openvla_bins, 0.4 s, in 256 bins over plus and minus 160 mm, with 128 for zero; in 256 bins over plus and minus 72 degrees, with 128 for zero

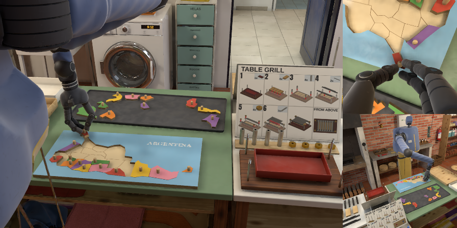R -369 54 1542, 17 89 42, -98 18 2, 1, tips 0 -14 177, 15 13 179, -15 8 177. Base. Camera 1670, -2 -86 -50

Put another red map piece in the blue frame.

126 132 131 128 128 128 0 128 128 128 128 128 128 128 128 128 128 128 128
